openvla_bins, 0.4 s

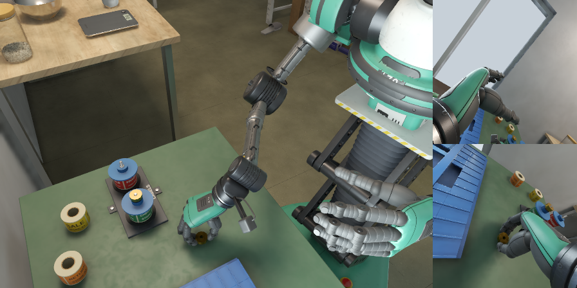R -35 222 813, 2 71 70, -99 11 -9, 23, tips 15 27 124, 24 65 125, 6 66 125, -10 40 65, -22 39 58. L 162 64 461, -88 -32 35, 45 -35 82, 96, tips 15 12 123, 21 -106 124, 4 -106 125, -13 -107 122, -28 -104 102. Camera 749, 0 -70 -71

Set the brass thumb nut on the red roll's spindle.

116 93 128 128 128 128 19 128 131 127 128 125 127 128 125 127 128 128 126 128 129 126 128 128 128 128 128 128 255 128 128 128 128 128 128 128 128 128 128 128 128 128 128 128
